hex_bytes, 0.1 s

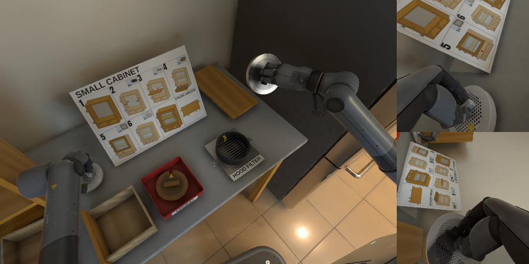R 231 508 575, -35 55 76, -90 -42 -11, 7, tips 18 35 123, 25 59 125, 6 58 125, -13 57 121. L -386 690 309, -14 99 1, -6 0 -100, 6, tips 16 -35 123, 24 -57 125, 6 -58 125, -13 -56 120. Base. Camera 745, -1 82 57, 100 1 0

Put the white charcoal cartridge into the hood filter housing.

800800800800800800FFF8008008008008008008008008008008008007F38086ED80E7E6829FFF800800800800800800800800800800800800800800800
